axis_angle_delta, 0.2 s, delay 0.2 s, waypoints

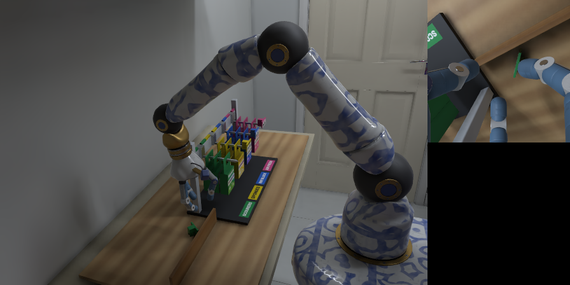R 499 -6 135, -17 -11 -98, 86 47 -21, 44, tips 0 -30 147, 26 15 147, -26 15 147. Base. Camera 124 694 673, 37 -83 -42, -92 -38 -7

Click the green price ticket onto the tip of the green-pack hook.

position: 3.6 0.7 -4.7; rotation: 0.18 0.19 0.97 21.6; gripper: 4.4; thumb: 0.0 0.1 0.0; index: -0.1 0.0 0.0; middle: 0.0 0.0 0.0
base: 0.0 0.0 0.0
